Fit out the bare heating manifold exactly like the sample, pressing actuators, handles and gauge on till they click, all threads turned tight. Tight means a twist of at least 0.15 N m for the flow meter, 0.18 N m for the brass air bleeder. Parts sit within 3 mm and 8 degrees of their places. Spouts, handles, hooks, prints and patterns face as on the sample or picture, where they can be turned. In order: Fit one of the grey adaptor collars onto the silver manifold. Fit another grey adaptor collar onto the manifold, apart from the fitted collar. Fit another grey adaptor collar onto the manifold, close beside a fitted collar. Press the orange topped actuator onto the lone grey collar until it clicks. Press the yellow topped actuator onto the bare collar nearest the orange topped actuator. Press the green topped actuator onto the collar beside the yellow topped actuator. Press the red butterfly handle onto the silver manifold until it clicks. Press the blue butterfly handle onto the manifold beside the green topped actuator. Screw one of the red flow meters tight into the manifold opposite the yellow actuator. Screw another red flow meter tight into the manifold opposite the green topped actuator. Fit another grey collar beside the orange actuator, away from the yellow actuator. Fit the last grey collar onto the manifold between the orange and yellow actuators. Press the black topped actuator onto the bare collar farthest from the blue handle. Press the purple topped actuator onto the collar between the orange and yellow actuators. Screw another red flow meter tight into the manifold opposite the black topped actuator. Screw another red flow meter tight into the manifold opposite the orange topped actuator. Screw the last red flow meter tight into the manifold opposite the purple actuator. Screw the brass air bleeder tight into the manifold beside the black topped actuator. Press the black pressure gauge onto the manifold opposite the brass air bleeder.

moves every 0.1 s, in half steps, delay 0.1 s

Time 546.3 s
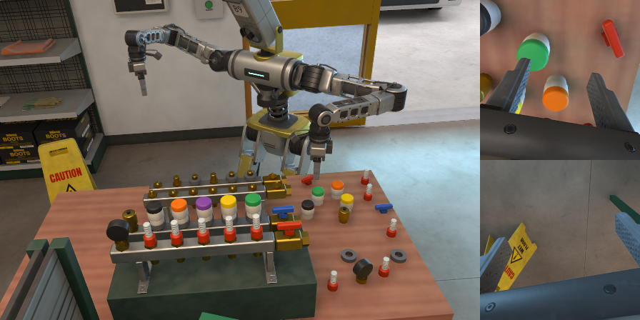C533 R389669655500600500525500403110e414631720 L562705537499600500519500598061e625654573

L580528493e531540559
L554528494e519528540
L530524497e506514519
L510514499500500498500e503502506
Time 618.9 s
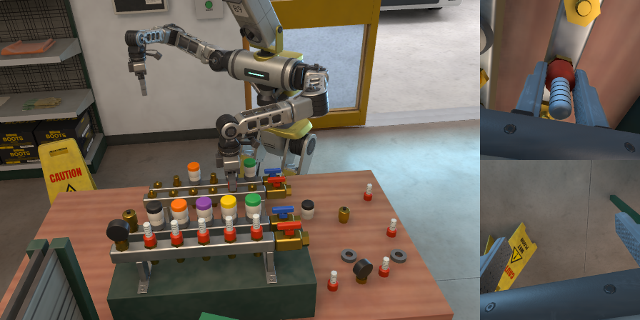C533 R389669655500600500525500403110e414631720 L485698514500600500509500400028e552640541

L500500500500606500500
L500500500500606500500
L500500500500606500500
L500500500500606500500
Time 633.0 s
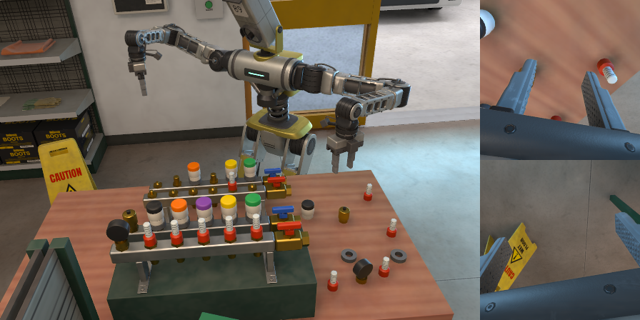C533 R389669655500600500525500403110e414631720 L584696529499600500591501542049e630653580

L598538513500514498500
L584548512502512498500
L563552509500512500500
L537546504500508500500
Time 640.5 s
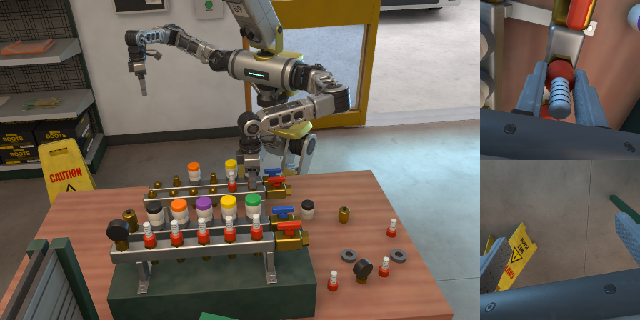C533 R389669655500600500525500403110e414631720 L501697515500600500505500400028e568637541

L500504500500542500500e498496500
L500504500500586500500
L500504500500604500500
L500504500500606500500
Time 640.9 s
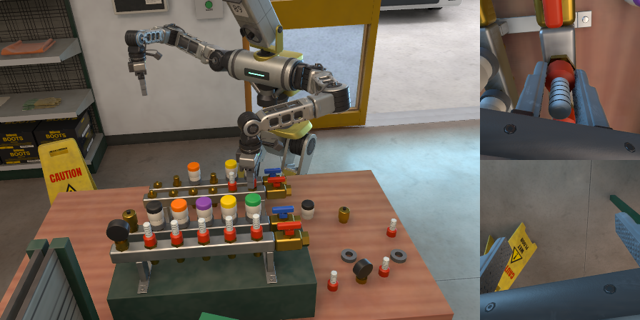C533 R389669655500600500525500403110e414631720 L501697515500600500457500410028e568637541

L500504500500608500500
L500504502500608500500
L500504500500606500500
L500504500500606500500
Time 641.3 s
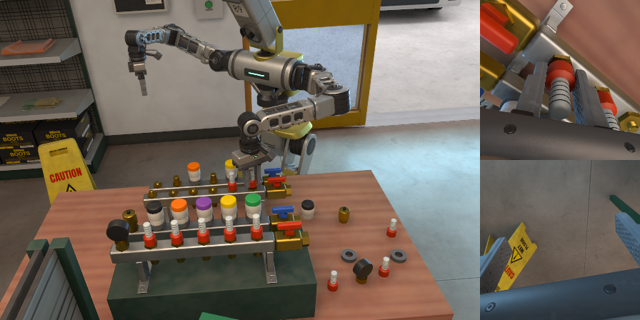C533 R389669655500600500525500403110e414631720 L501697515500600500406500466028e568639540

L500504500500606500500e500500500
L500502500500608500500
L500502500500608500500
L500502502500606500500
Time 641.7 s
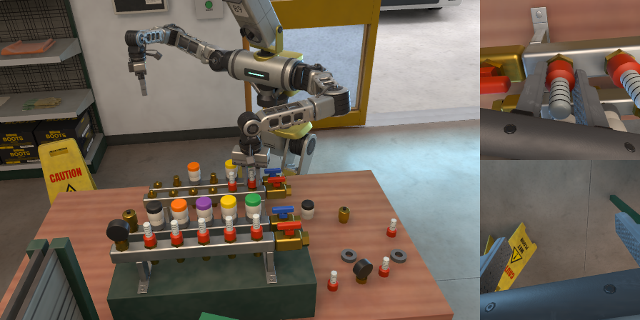C533 R389669655500600500525500403110e414631720 L501697515500600500410500544028e568639540

L500502500500604500500
L500502500500606500500
L500502500500606500500
L500502500500606500500e500500500
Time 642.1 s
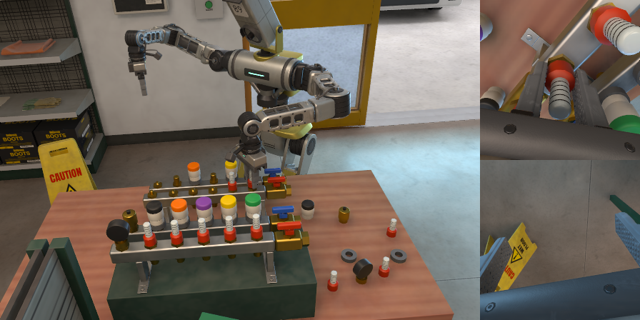C533 R389669655500600500525500403110e414631720 L501697515500600500467500594028e568641540

L500502500500606500500
L500502500500606500500
L500502500500606500500
L500502500500604500500
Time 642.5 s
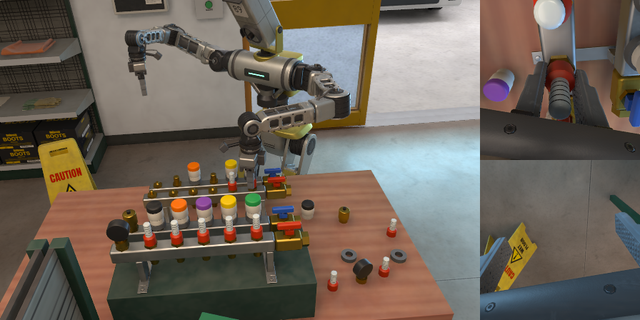C533 R389669655500600500525500403110e414631720 L501698515500600500543500590028e569641540

L500502500500604500500
L500502500500606500500e500498500
L500502500500606500500
L500502500500606500500
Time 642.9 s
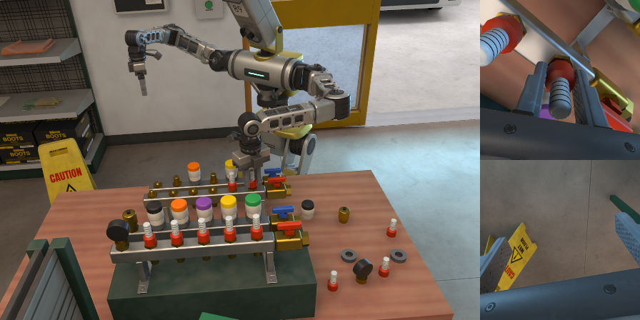C533 R389669655500600500525500403110e414631720 L501698515500600500594500534028e569642540

L500502500500606500500
L500500500500606500500
L500500500500606500500
L500500500500606500500
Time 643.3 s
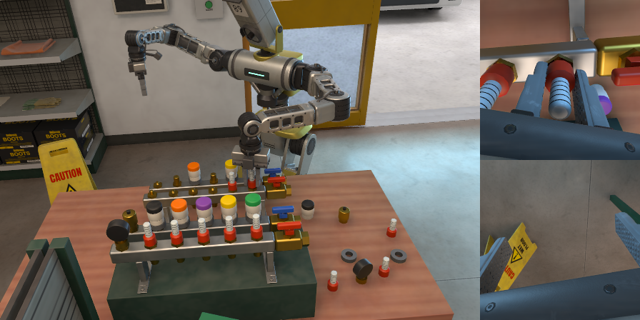C533 R389669655500600500525500403110e414631720 L501698515500600500586500448028e569643540

L500500500500606500500
L500500500500598500500e498496500
L500500500500562500500
hold
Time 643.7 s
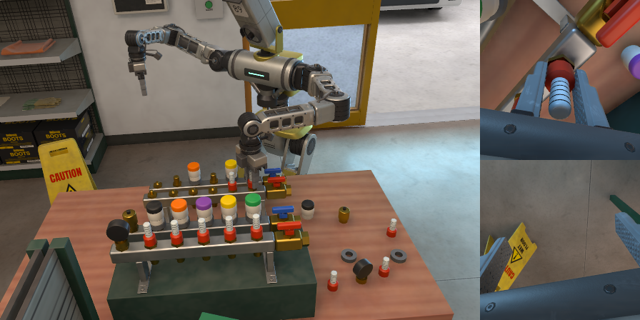C533 R389669655500600500525500403110e414631720 L501698515500600500545500411028e568643540

hold
hold
L500500500500500500510
L500500500500500500508
hold
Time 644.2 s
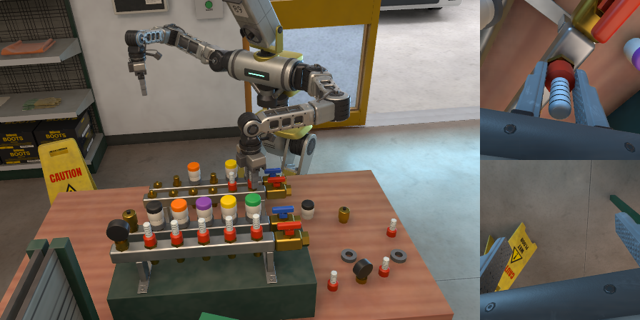C533 R389669655500600500525500403110e414631720 L501698515500600500544500410038e568643540

hold
L500500500500476500500
L500500500500434500500
L500500500500404500500
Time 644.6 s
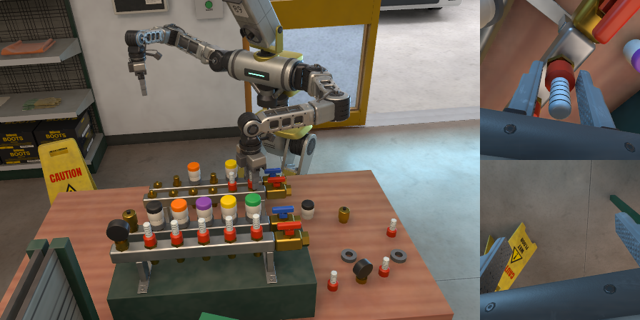C533 R389669655500600500525500403110e414631720 L501698515500600500556500417036e568643540

L500500500500396500500
L500500500500394500500
L500500500500394500500
L500500500500394500500e498490500
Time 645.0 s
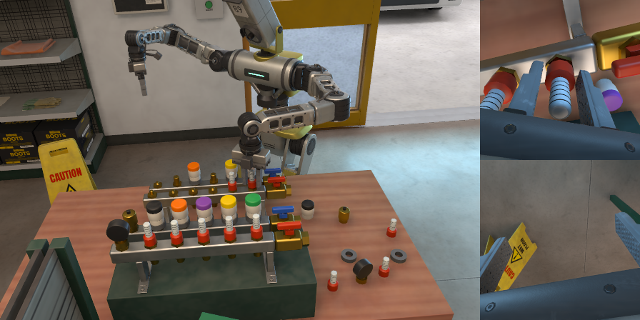C533 R389669655500600500525500403110e414631720 L501698515500600500598500480036e569643540

L500500500500392500500
L498500500500392500500
L500500500500394500500
L500500500500394500500
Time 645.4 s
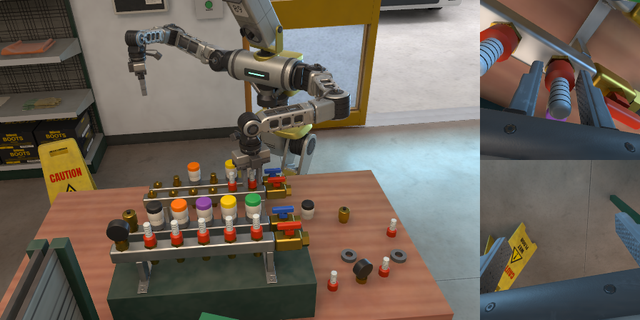C533 R389669655500600500525500403110e414631720 L501698515500600500583500556036e568642540

L500500500500394500500
L500500500500394500500
L500500500500394500500e502490502
L500500500500394500500
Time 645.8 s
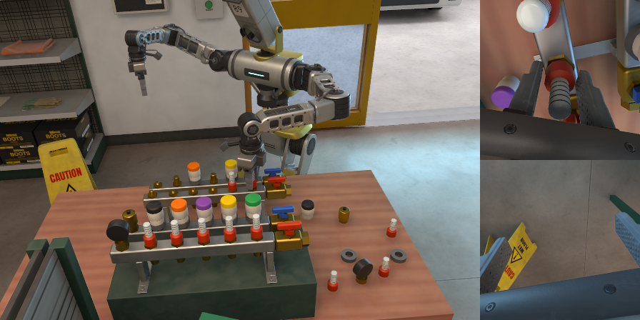C533 R389669655500600500525500403110e414631720 L501698515500600500519500598036e568641540

L500500500500394500500
L500500500500392500500
L500500500500392500500
L500500500500394500500
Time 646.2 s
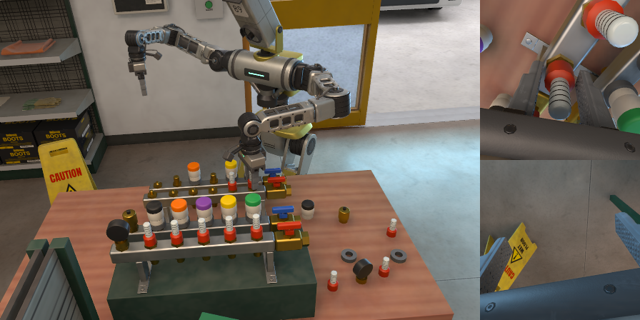C533 R389669655500600500525500403110e414631720 L501698515500600500435500576036e569640540

L500500500500394500500
L500500500500394500500e496490500
L500500500500394498500
L500498500500394498500
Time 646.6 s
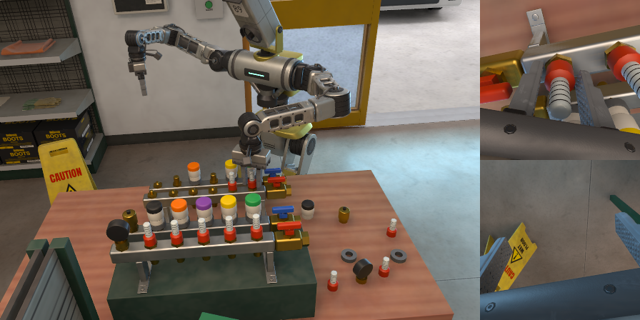C533 R389669655500600500525500403110e414631720 L501698515500600500402500518036e568639540

L500500500500392500500
L500500500500392500500
L500500500500394500500
L500500500500394500500
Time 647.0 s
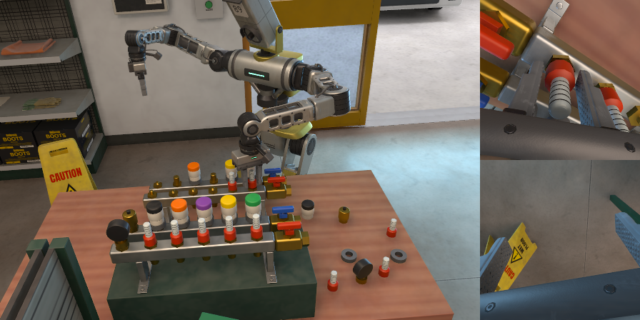C533 R389669655500600500525500403110e414631720 L501698515500600500418500442036e568638540

L500500500500394500500e498488502
L500500500500394500500
L500498500500394500500
L500500500500416500500
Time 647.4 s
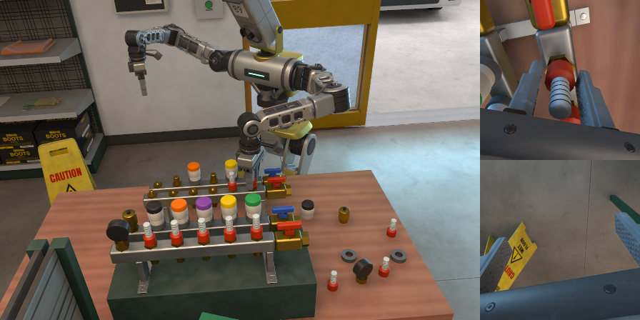C533 R389669655500600500525500403110e414631720 L501698515500600500484500401036e568636541

L500500500500458500500
hold
hold
L500500500500502500464
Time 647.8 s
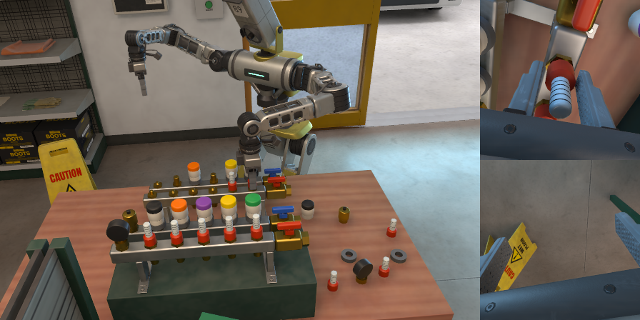C533 R389669655500600500525500403110e414631720 L501698515500600500512500401036e568636541

hold
hold
hold
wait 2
L500500500500544500500
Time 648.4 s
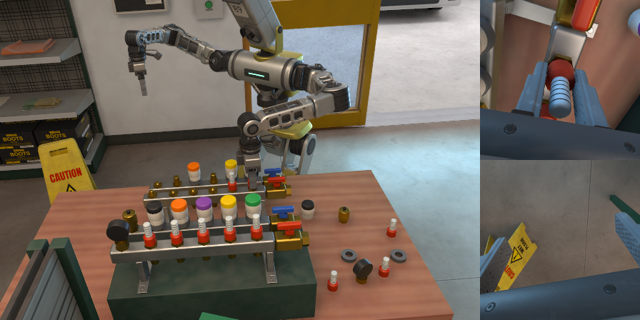C533 R389669655500600500525500403110e414631720 L501698515500600500511500401027e568636541

L500500500500588500500
L500500500500604500500
L500500500500606500500
L500500500500606500500
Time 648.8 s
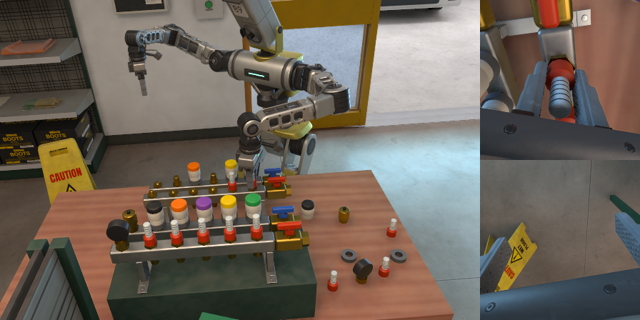C533 R389669655500600500525500403110e414631720 L501698515500600500453500412027e568638541

L500500500500606500500e500500500
L500500500500606500500
L500500500500606500500
L500500500500608500500
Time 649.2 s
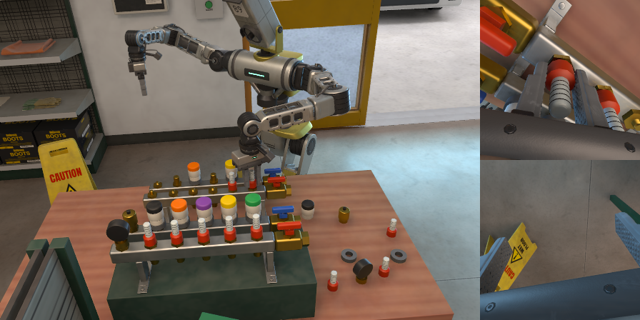C533 R389669655500600500525500403110e414631720 L501698515500600500404500472027e568639540

L500500500500608500500
L500500500500606500500
L500500500500606500500e500500500
L500500500500606500500
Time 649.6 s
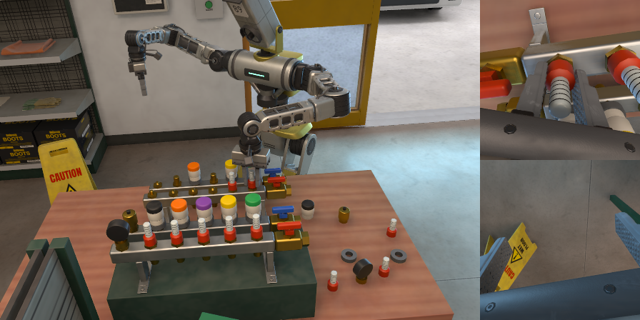C533 R389669655500600500525500403110e414631720 L501698515500600500413500549027e568640540

L498500500500606500500
L498498500500606500500
L498498500500608500500
L498498500500608500500
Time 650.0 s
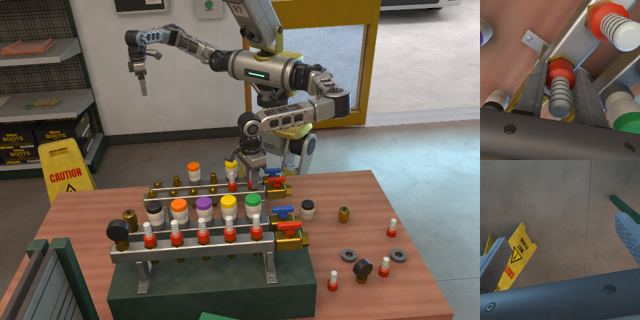C533 R389669655500600500525500403110e414631720 L501698515500600500473500596027e568641540

L498498500500606500500e500500500
L498498500500606500500
L498498500500608500500
L498498500500608500500
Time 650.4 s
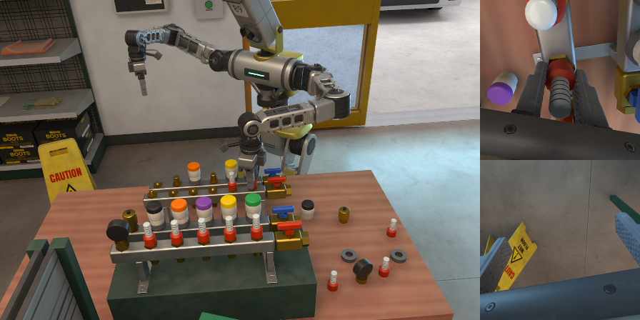C533 R389669655500600500525500403110e414631720 L501698515500600500550500587027e569642540

L498498500500606500500
L498498502500606500500e498496500
L500498502500606500500
L500498502500606500500
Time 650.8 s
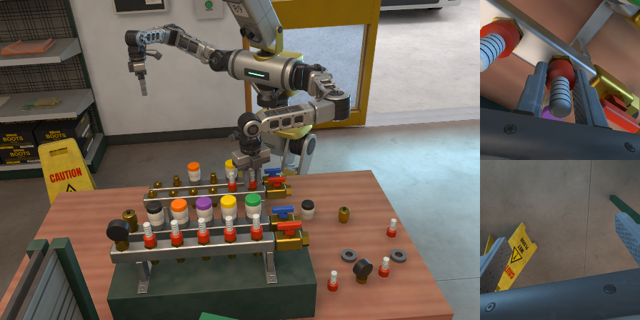C533 R389669654500600500525500403110e414631720 L501698515500600500597500525027e569642540

L500498502500608500500
L500498502500608500500
L500498502500606500500
L500498502500606500500
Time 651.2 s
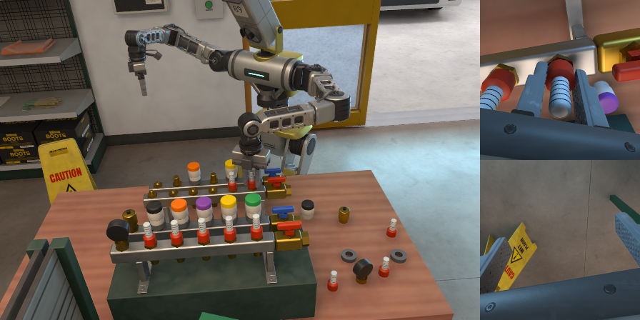C533 R389669654500600500525500403110e414631720 L501698515500600500586500449027e569643540

L500496502500600500500
L500496500500562500500
L500496500500522500500
L500496500500504500500
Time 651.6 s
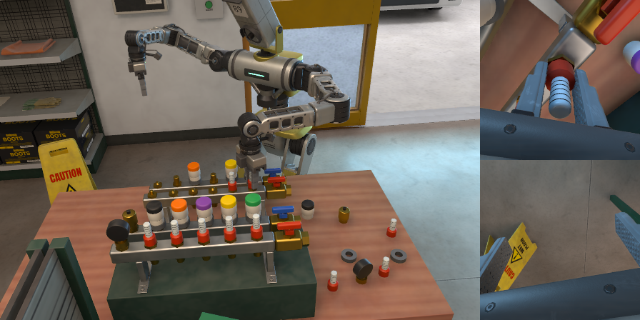C533 R389669655500600500525500403110e414631720 L501698515500600500545500411027e568644540

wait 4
L500494500
L500492500
hold
hold
L500492500500500500510
L500492500500500500509
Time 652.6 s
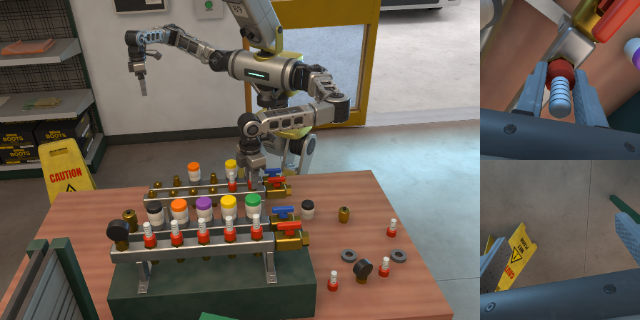C533 R389669654500600500525500403110e414631720 L501698515500600500544500410027e568644540

hold
hold
L502504500500484498500e498494500
L502502502500442500500
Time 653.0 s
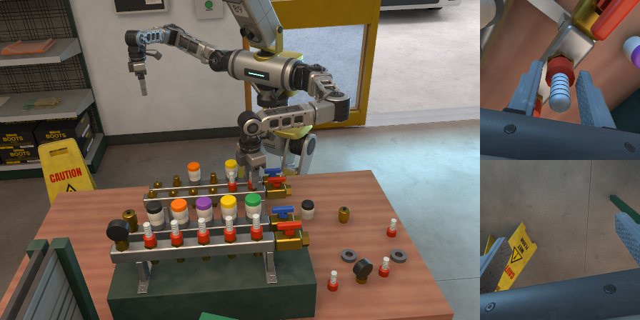C533 R389669655500600500525500403110e414631720 L501697515500600500548500412036e568643540

L500500502500408500500
L500502500502396500500
L500502500502394500500
L500500500500394500500e498490500
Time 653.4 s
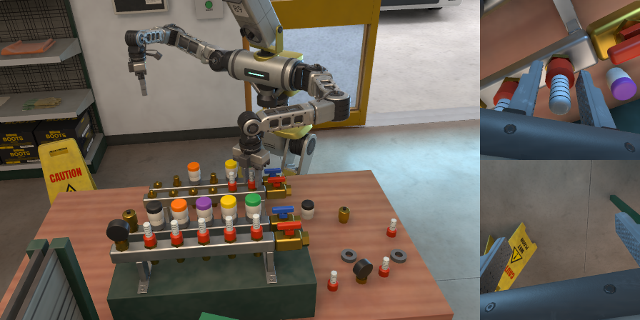C533 R389669655500600500525500403110e414631720 L501697515500600501590500457036e568643540

L500500500500394500500
L500500500500394500500
L500500500500394500500
L500500500500394500500
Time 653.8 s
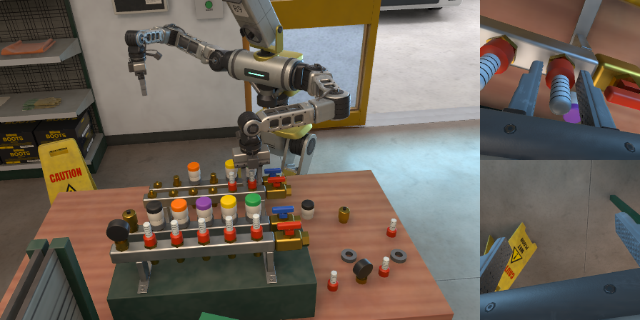C533 R389669655500600500525500403110e414631720 L501697515500600501594500534036e568642540

L500500500500392500500
L500500500500392500500
L500500500500394500500
L500500500500394500500e502490502
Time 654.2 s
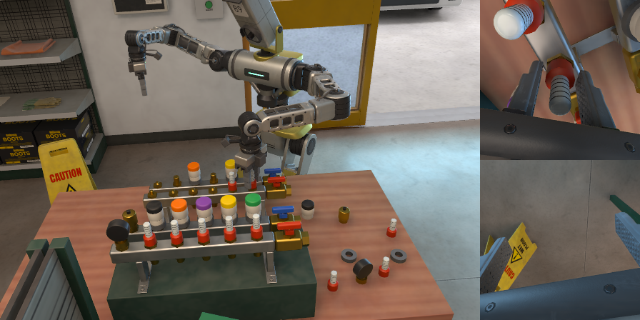C533 R389669655500600500525500403110e414631720 L501697515500600500541500591036e569642540

L500500500500394500500
L500500500500394500500
L500500500500394500500
L500500500500392500500
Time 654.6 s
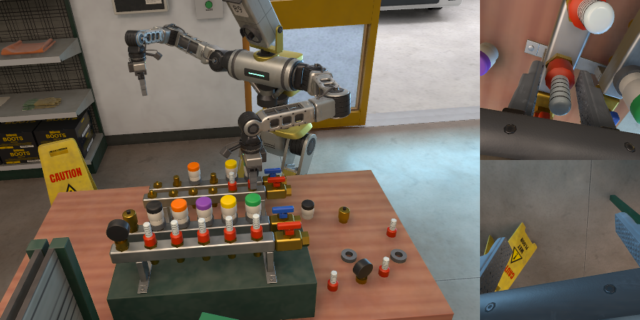C533 R389669655500600500525500403110e414631720 L501697515499600500465500594036e569640540

L500500500500392500500
L500500500500394500500e496490500
L500500500500394500500
L500500500500394500500
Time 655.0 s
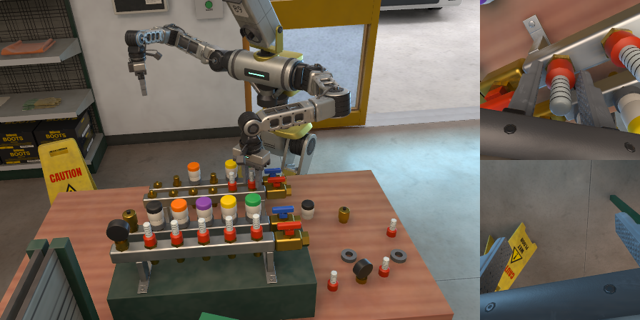C533 R389669655500600500525500403110e414631720 L501697515500600499408500540036e569639540

L500502500500394500500
L500500500500394500500
L500500500500394500500
L500500500502394500500
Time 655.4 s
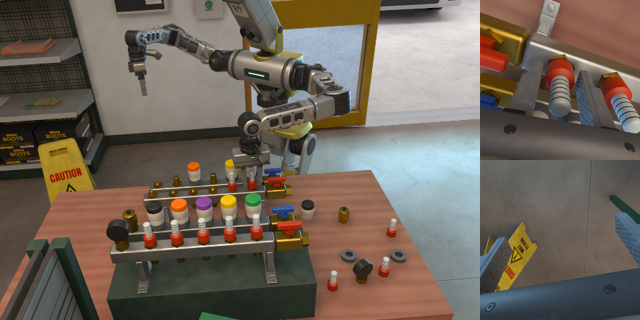C533 R389669655500600500525500403110e414631720 L501697515500600499407500463036e568639540

L500500500502392500500e498488502
L500500500500392500500
L500500500500394500500
L500500500500394500500
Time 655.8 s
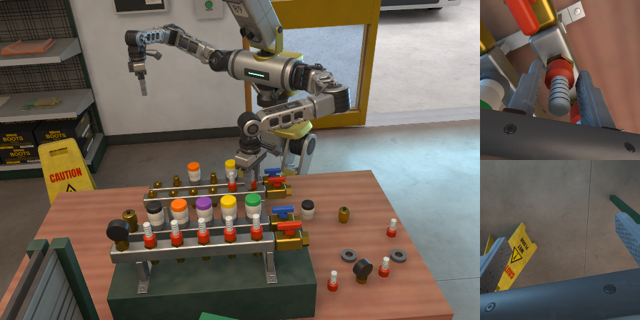C533 R389669655500600500525500403110e414631720 L501697515500600500461500408036e568637541

L500500500500410500500
L500500500500450500500
hold
hold
